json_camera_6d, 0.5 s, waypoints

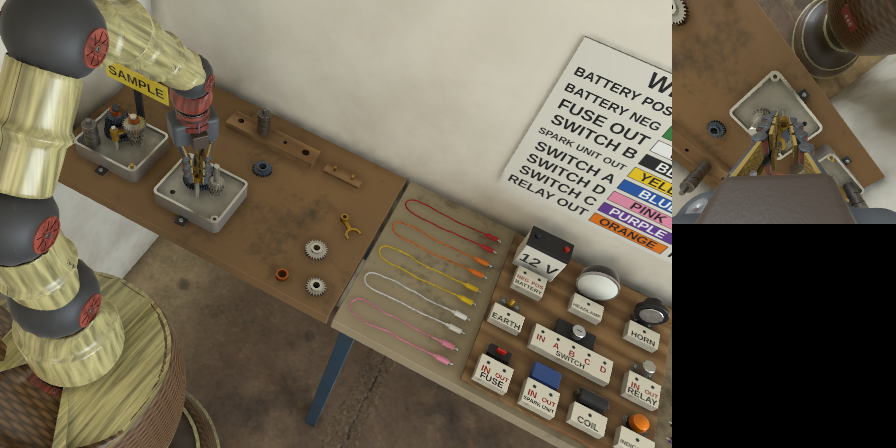R -304 -111 1309, -15 56 81, -89 28 -36, 15. Base. Camera 1169, 16 -56 -81
{"arm": {"position": [-0.304, -0.111, 1.309], "rotation": [0.434, 0.777, -0.457, -0.888, 0.283, -0.363], "gripper": 0.015}, "base": [0.000, 0.000, 0.000]}

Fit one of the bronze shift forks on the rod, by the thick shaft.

{"arm": {"position": [-0.308, -0.098, 1.327], "rotation": [0.434, 0.777, -0.457, -0.888, 0.283, -0.363], "gripper": 0.000}, "base": [0.000, 0.000, 0.000]}
